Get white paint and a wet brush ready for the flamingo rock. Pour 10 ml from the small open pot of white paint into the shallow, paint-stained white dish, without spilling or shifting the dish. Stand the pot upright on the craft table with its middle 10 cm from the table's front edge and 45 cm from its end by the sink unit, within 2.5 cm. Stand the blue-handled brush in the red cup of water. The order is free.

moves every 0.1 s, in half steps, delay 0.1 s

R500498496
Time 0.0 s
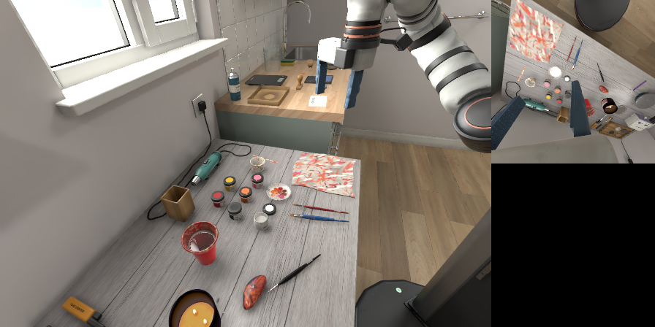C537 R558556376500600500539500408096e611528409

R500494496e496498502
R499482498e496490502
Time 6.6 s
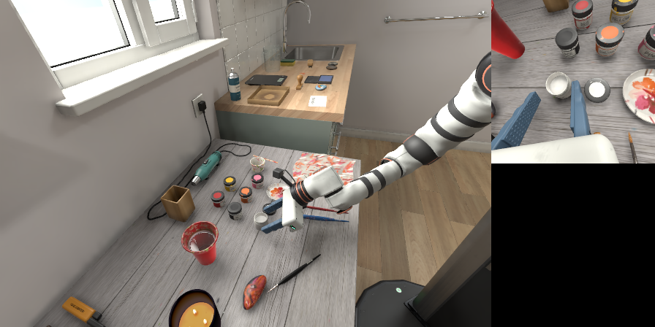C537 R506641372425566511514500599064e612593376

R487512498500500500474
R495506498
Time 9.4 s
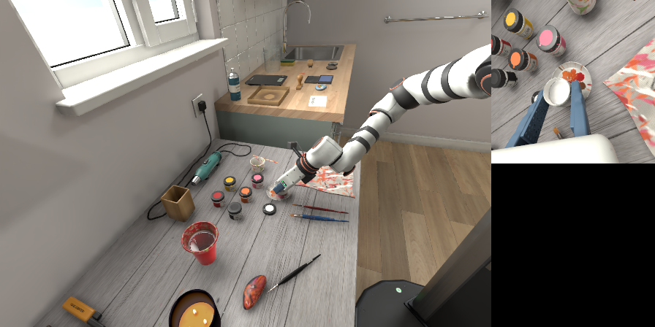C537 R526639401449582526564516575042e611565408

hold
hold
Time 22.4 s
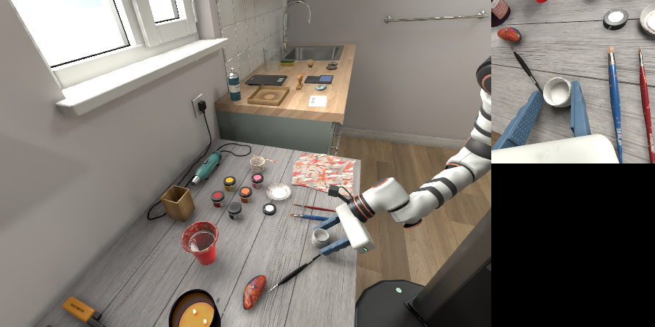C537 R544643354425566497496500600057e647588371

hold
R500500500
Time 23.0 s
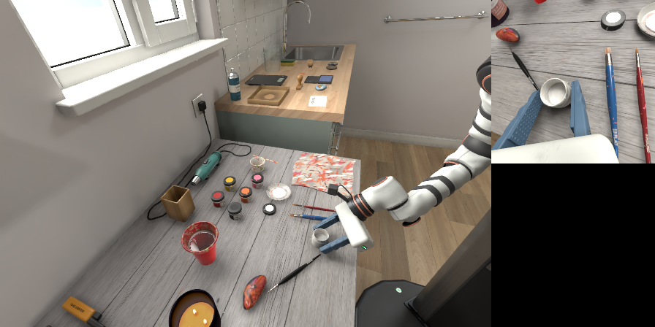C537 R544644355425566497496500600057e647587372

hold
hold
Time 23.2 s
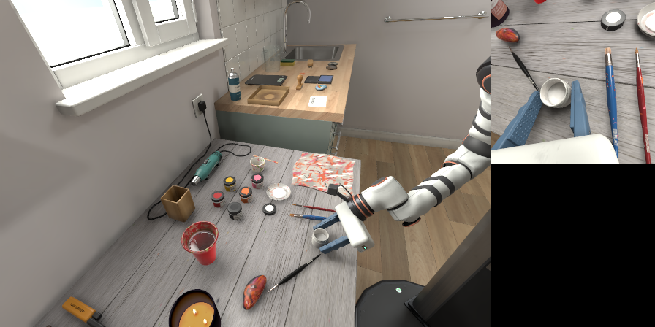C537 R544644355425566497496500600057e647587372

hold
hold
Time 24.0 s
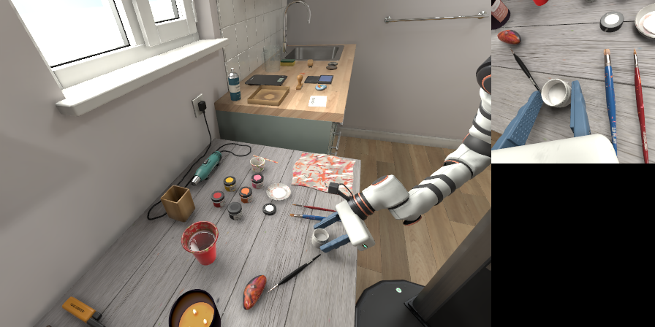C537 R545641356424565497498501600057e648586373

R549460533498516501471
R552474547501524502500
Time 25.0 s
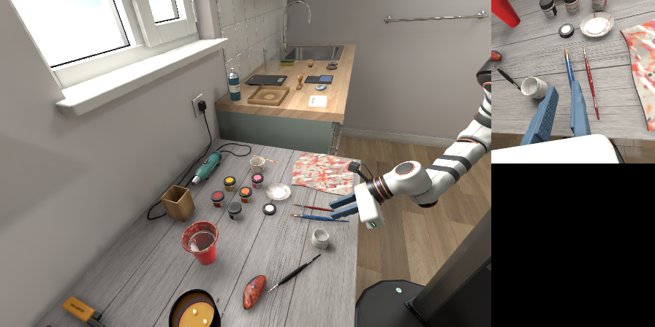C537 R558635370425564517522500598028e656575383

hold
R499502498
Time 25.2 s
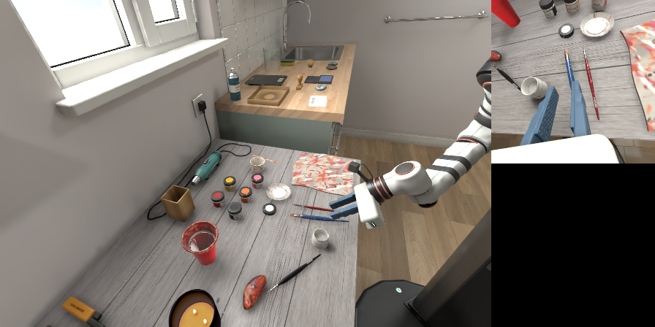C537 R558635370425564517522500598028e656575383

hold
R498502496
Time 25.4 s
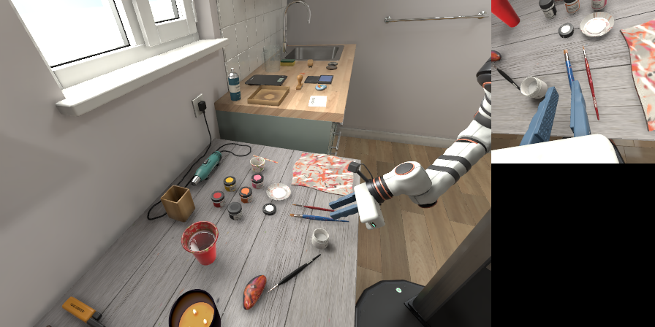C537 R558635370425564517522500598028e656575383

hold
hold
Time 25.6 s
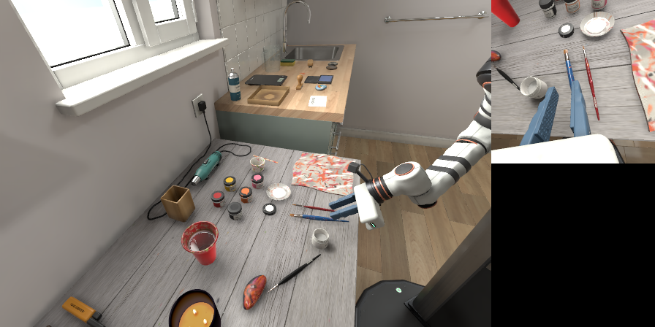C537 R558635370425564517522500598028e656575383

hold
hold
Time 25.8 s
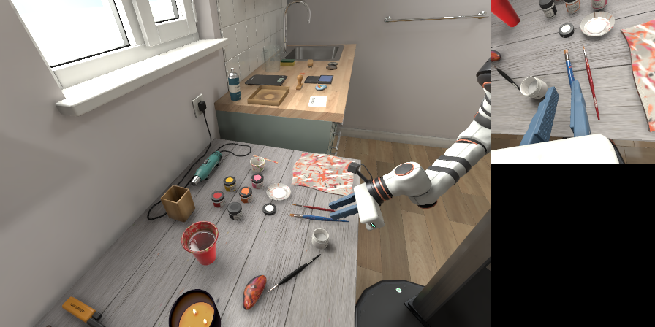C537 R558635369425564517522500598028e656575383

hold
hold
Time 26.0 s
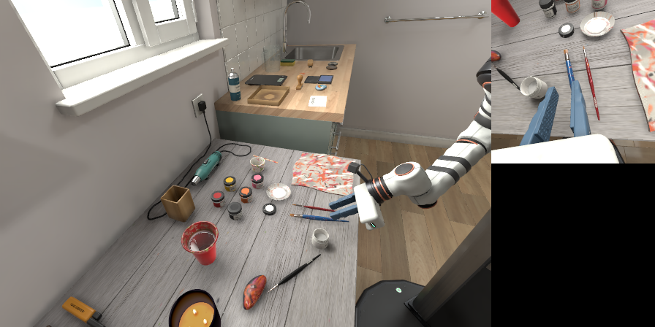C537 R558635370425564517522500598028e656575383

hold
R504512498
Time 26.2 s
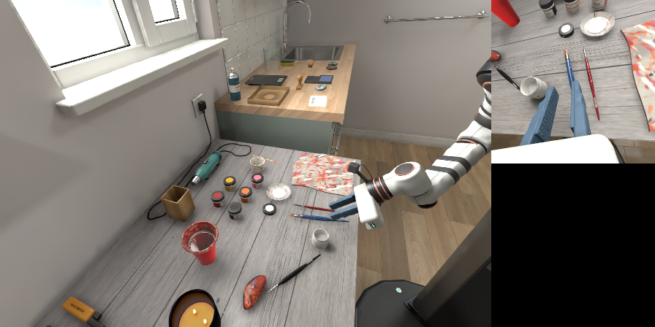C537 R558635370425564517522500598028e656575383

R505526497
R504534495
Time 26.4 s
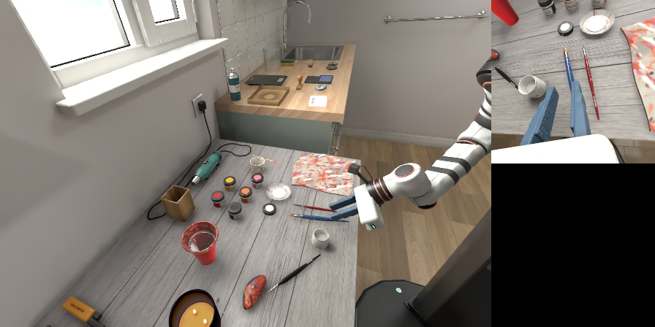C537 R558638369425564517522500598028e656576382

R506538495
R503532494499500498500
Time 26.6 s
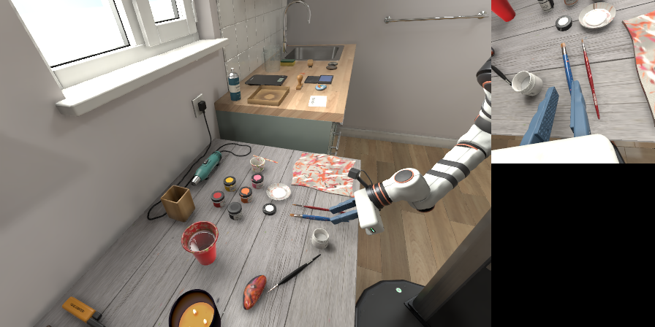C537 R559642369425564517522500598028e655578380

R500522496499500498471
R498510496
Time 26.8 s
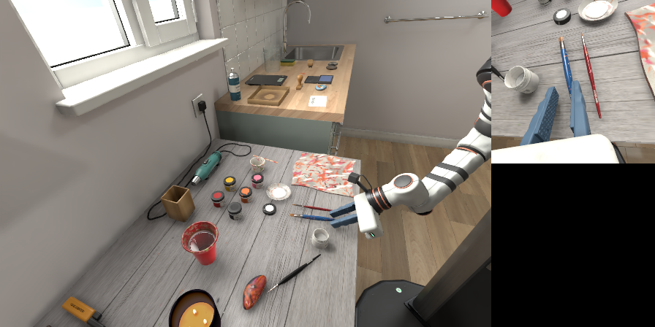C537 R559645369425564517522500598028e655579379

R500504496
R500500496
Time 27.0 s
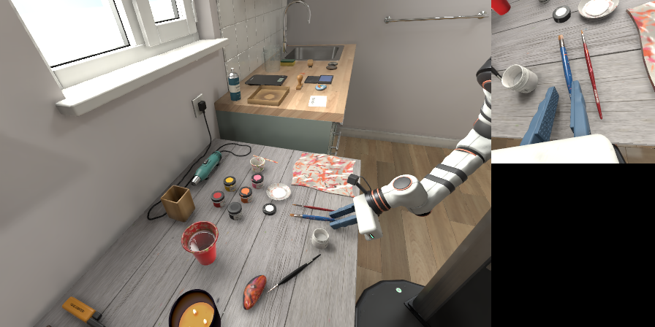C537 R559646368425564517522500598011e655579379

hold
hold
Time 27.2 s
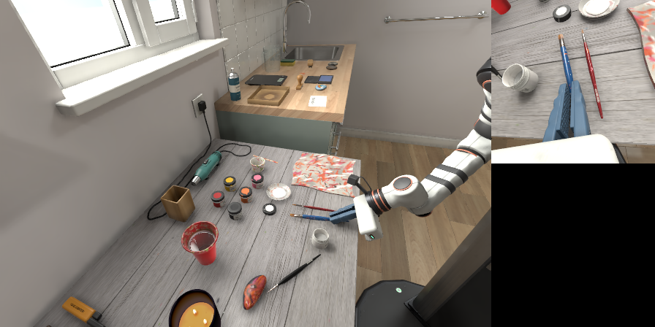C537 R559645368425564517522500598007e655579379

hold
hold
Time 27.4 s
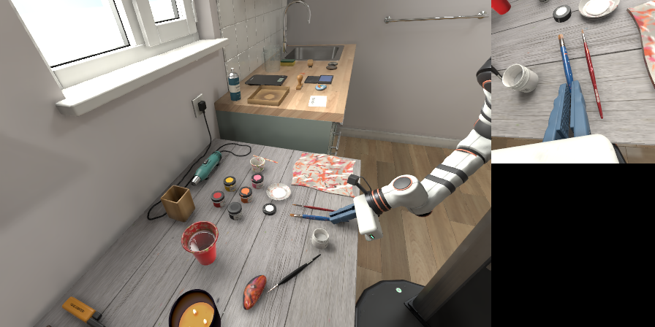C537 R559645368425564517522500598007e655579379

hold
hold
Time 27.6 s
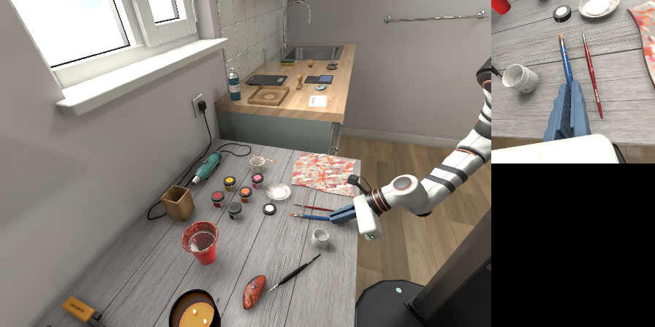C537 R559645368425564517522500598007e655579379

hold
hold
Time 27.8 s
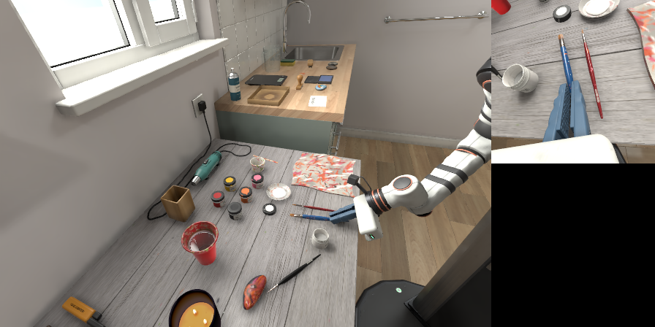C537 R559645368425564517522500598007e655579379

hold
hold
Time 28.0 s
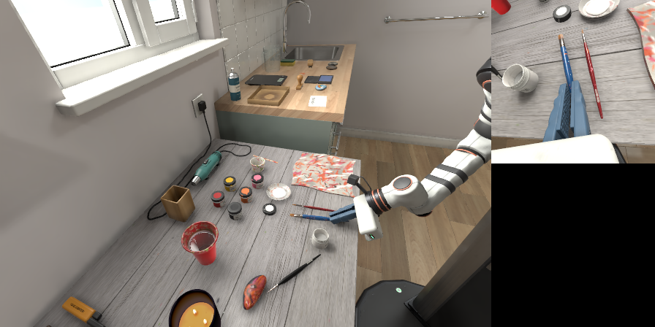C537 R559645368425564517522500598007e655579379

R496490497496504500500
R491478496488508502500
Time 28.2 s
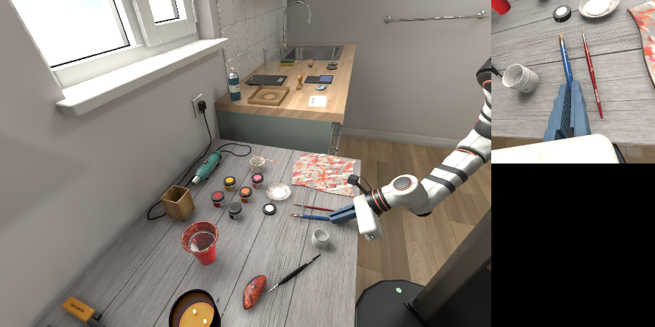C537 R559645368425565516523502597007e655579379

R481462494479516504500
R470448491471524506500
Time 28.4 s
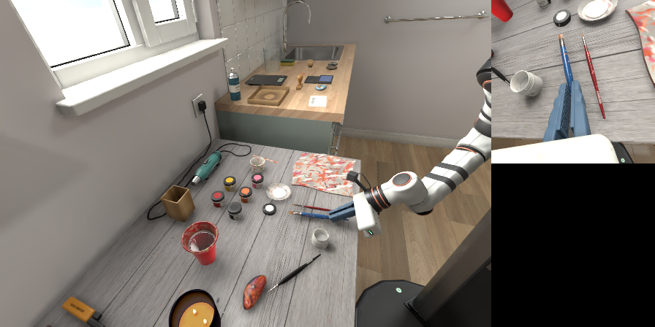C537 R557641368425565515528510595007e655578380

R459446486466530509500
R450448481464532510500
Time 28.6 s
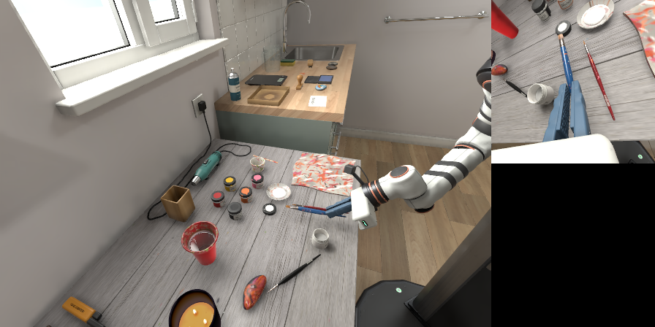C537 R553635367425565515538524589007e654580379

R445452477463532508500
R439456473462532509500
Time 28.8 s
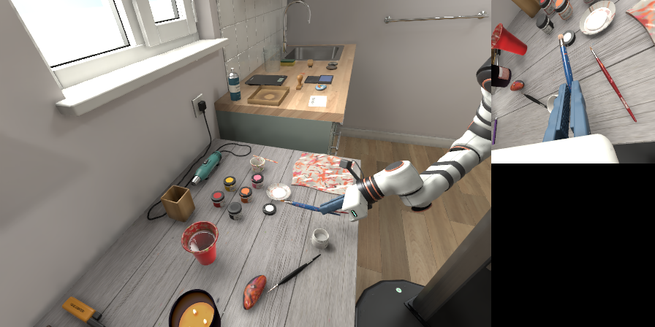C537 R547629365425565515548537580007e650583378

R435460471462532509500
R435462471461530507500
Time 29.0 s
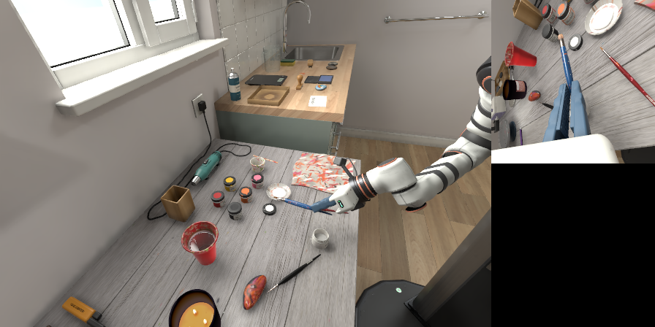C537 R540625362425564514555550567007e644588374

R432460470461530507500
R431460468462530509500
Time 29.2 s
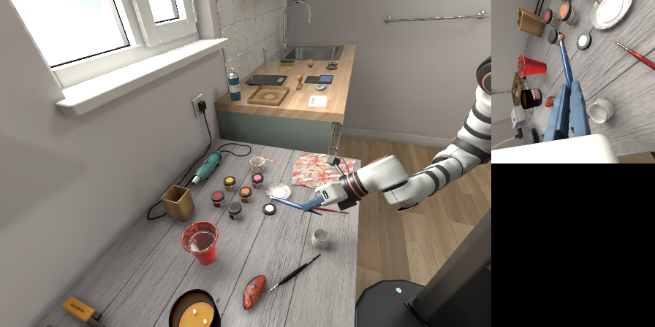C537 R532621359425565513561561551007e637592371

R430462466461530507500
R430460466461530507500
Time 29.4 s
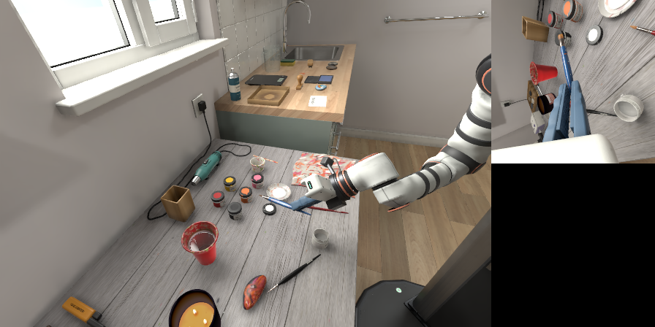C537 R524617355424564512564569534007e628595367

R431460468461530507500
R431460468460530505500
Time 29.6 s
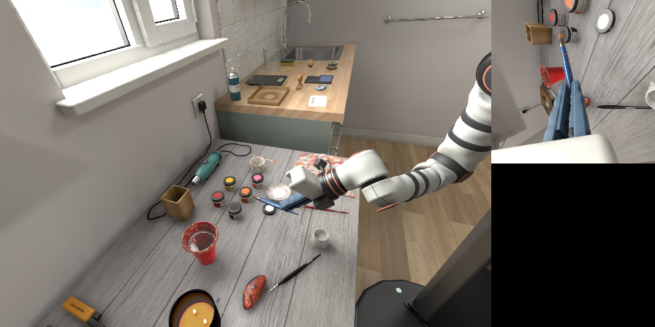C537 R516612352424564510565574515007e620597363

R430460466460528505500
R430460466460528505500
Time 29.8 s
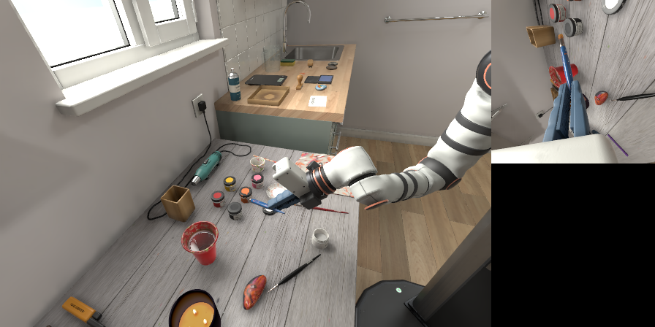C537 R508608349424565509565576496007e610597359

R430458466460530505500
R430458466460530505500
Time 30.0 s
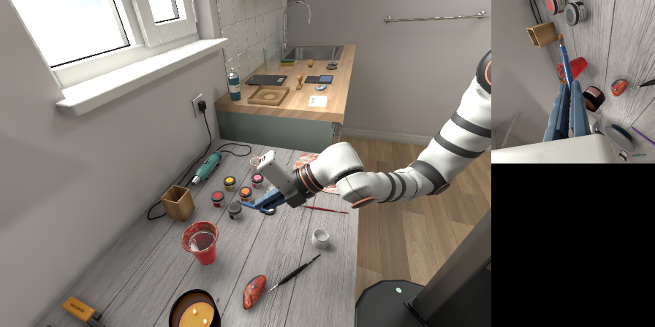C537 R500604345424565507562575476007e601596354

R430460466460528505500
R433462467459526503500
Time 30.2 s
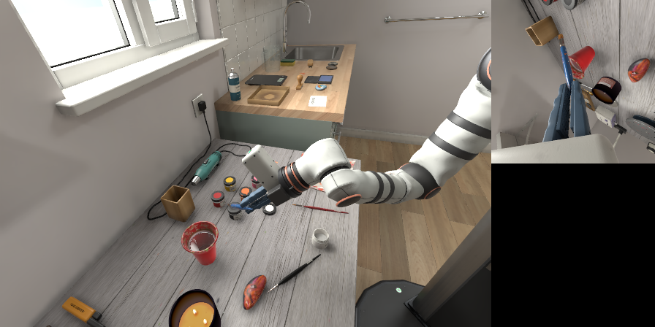C537 R492599341424565505557571458007e593594350

R436464468456526503500
R436466468458526502500
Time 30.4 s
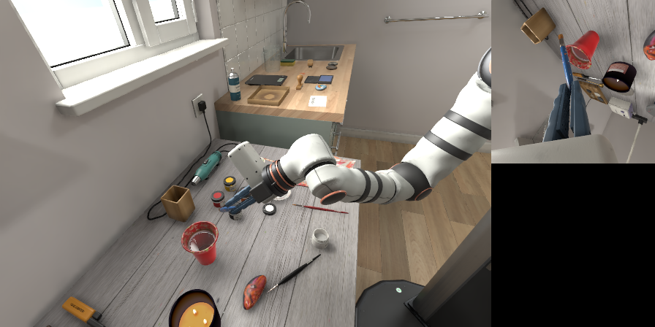C537 R485596338424565502552562441007e586590347

R441470470460524501500
R449474472462522502500
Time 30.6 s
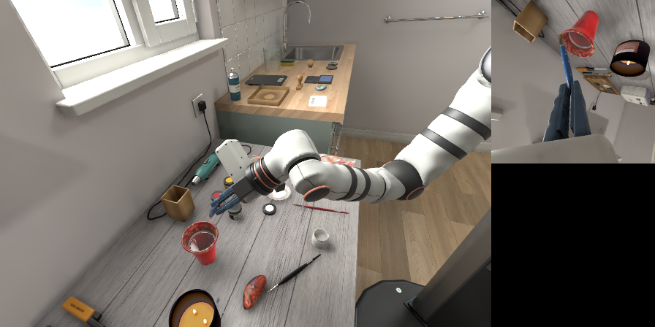C537 R478592335424565498546552428007e579586345

R462480479471516501500
R479488486482510500500
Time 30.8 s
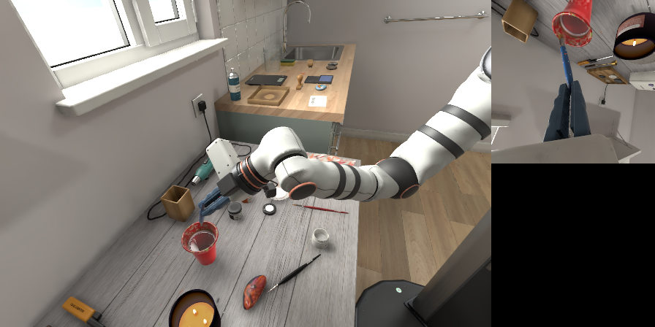C537 R473590332424565496541543419007e576583343

R493494495
hold
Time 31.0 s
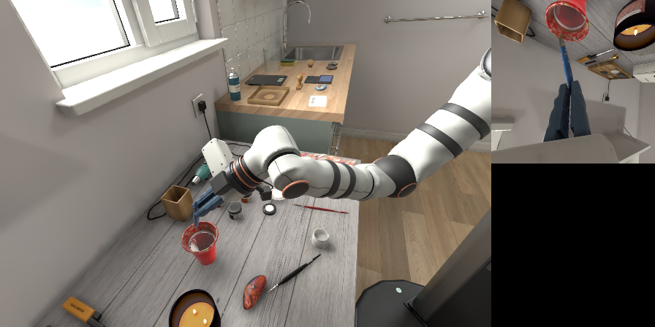C537 R471590332424564495539540417007e575582342

R502498499
R502498499500500500500
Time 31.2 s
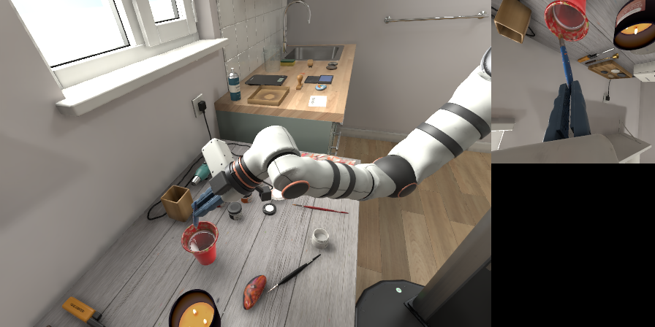C537 R471590332424564495539540417007e575582342

hold
hold
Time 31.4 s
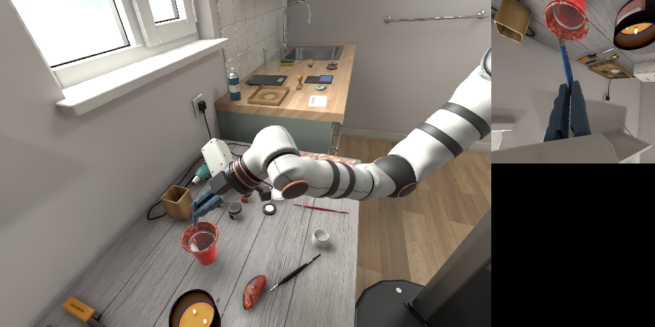C537 R471590332424564495539540417007e574582342

hold
hold
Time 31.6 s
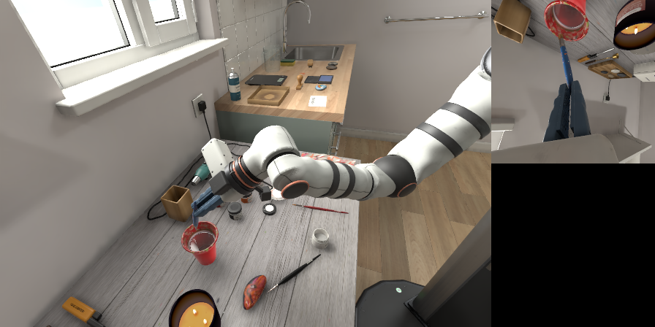C537 R471590332424564495539540417007e574582342

hold
R502510499
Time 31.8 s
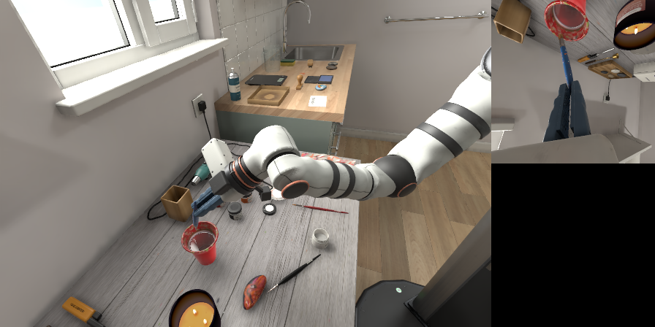C537 R471590332424564495539540417007e574582342

R504526498
R504550498
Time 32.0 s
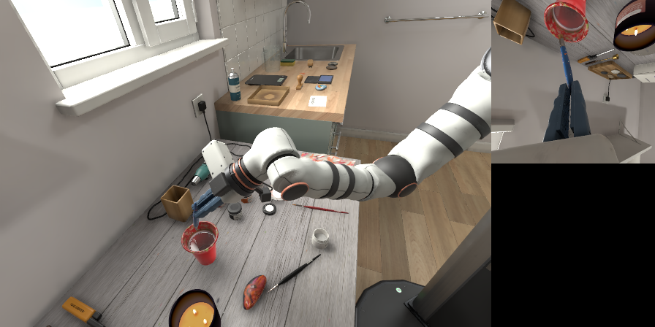C537 R471593332424564495539540417007e575582343

R504568500498500501500
R504576500
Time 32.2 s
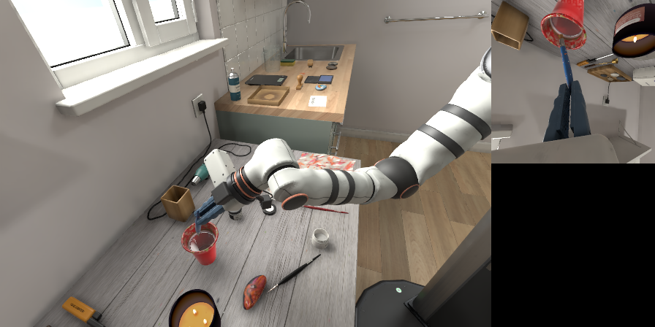C537 R471600332424564495539540417007e577584343

R504576500
R504562498
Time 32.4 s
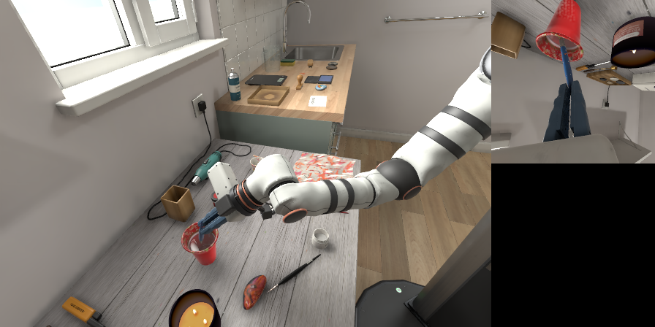C537 R472609332424564495539539417007e579586344

R504546498
R504530498
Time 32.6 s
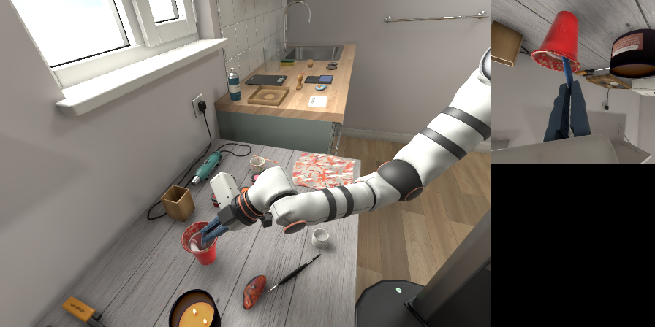C537 R472615332424564495539539417007e580586344

R504518498
hold
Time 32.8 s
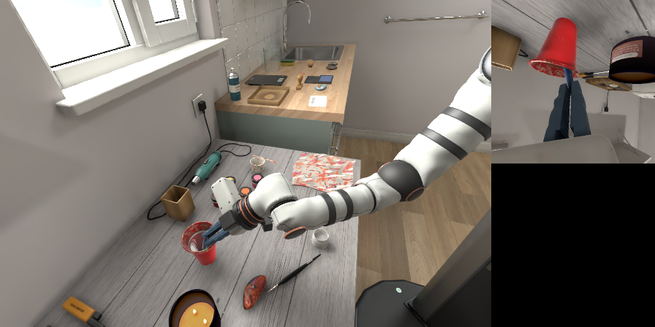C537 R472617332424564495539539417007e580586343

R502500499
hold
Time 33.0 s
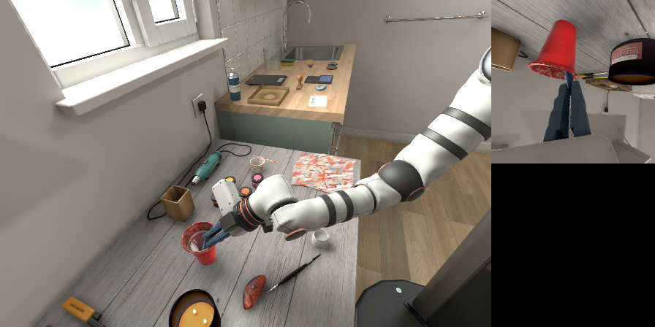C537 R472617332423564495539539417007e580586343

hold
hold
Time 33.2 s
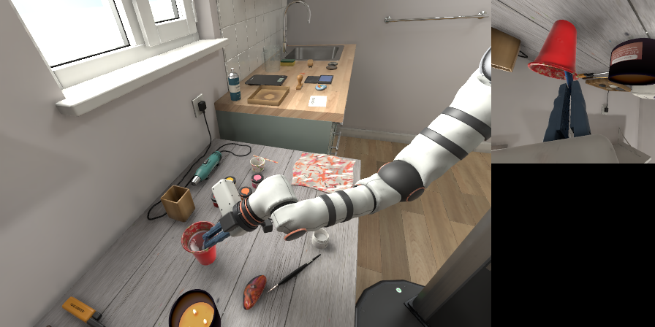C537 R472617332424564495539539417007e580586343

hold
R504496500
